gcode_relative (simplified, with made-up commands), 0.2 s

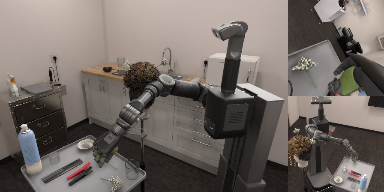R 625 128 1073, 25 -17 -95, 71 70 7, 12, tips 16 32 113, 18 69 113, 6 50 71, -12 46 64, -26 44 58. Camera 575 769 1601, -16 -92 -37, -99 17 0

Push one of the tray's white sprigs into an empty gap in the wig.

G91 G1 X-0.7 Y1.5 Z-4.9 A-0.2 B0.3 C0.0 S11.7
